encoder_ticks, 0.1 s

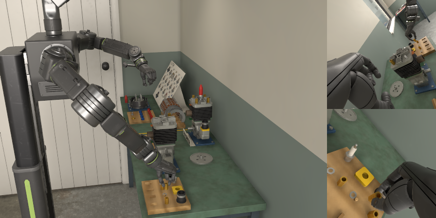R joints 70 68 -121 107 5 -30 90, 431 -312 86, 0 1 -100, 99 16 0, 3, tips 13 28 104, 13 49 106, 6 37 55, -8 33 50, -18 33 45. L joints 80 79 -95 114 130 -37 -61, 447 227 314, 12 -29 -95, -35 88 -31, 18, tips 14 -18 90, 14 -60 91, 5 -36 62, -8 -34 55, -18 -32 50. Torso joints 856. Base. Camera 230 -1392 776, 17 93 -34, 98 -18 -2
2843,2823,667,3268,2106,1707,3073,3,13,28,104,13,49,106,6,37,55,-8,33,50,-18,33,45,2963,2953,968,3341,3524,1623,1349,18,14,-18,90,14,-60,91,5,-36,62,-8,-34,55,-18,-32,50,856,0,0,2048

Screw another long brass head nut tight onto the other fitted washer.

2934,2823,610,3287,2186,1774,2933,0,13,36,102,14,41,102,6,37,55,-8,33,49,-18,33,45,2963,2952,968,3341,3525,1623,1348,18,14,-18,90,14,-60,91,5,-37,62,-8,-34,55,-17,-33,50,856,0,0,2048
